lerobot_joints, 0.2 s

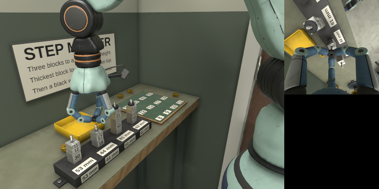R joints -26 14 113 -5 46 -91, 376 186 94, -1 0 -100, -50 87 0, 17, tips 0 -18 132, 15 8 132, -13 7 132. Torso joints 271. Base. Camera 12 482 354, 54 -75 -38, -82 -58 -1
{"j1.pos": -25.9, "j2.pos": 14.1, "j3.pos": 113.0, "j4.pos": -4.9, "j5.pos": 46.0, "j6.pos": -90.9, "grip.pos": 12, "thumb_x.pos": 0.0, "thumb_y.pos": -17.8, "thumb_z.pos": 132.5, "index_x.pos": 14.6, "index_y.pos": 8.0, "index_z.pos": 132.5, "middle_x.pos": -13.1, "middle_y.pos": 7.4, "middle_z.pos": 132.5, "t1.pos": 271.3, "forward.pos": 0.0, "left.pos": 0.0, "turn_left.pos": 0.0}

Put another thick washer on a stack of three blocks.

{"j1.pos": -25.7, "j2.pos": 14.0, "j3.pos": 113.3, "j4.pos": -4.3, "j5.pos": 45.5, "j6.pos": -91.7, "grip.pos": 1, "thumb_x.pos": 0.0, "thumb_y.pos": -15.0, "thumb_z.pos": 131.0, "index_x.pos": 10.3, "index_y.pos": 5.8, "index_z.pos": 130.1, "middle_x.pos": -8.9, "middle_y.pos": 5.0, "middle_z.pos": 130.1, "t1.pos": 271.3, "forward.pos": -0.1, "left.pos": 0.2, "turn_left.pos": 0.0}
